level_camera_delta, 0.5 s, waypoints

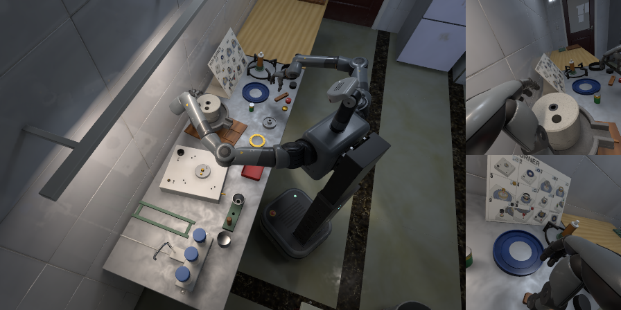R 285 1325 1370, -11 99 -9, -44 3 90, 64, tips 17 7 124, 27 87 125, 6 87 124, -13 40 67. L -181 1173 1054, 38 91 17, 6 16 -99, 96, tips 17 34 108, 31 -126 109, 6 -127 111, -20 -127 107. Base. Camera 2293, 0 85 53, 100 0 0

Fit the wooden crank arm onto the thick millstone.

R559564533502483485480t500508500i499488500m500488500r500500500 L500500500t500500500i500500500m500500500r500500500 B500500500
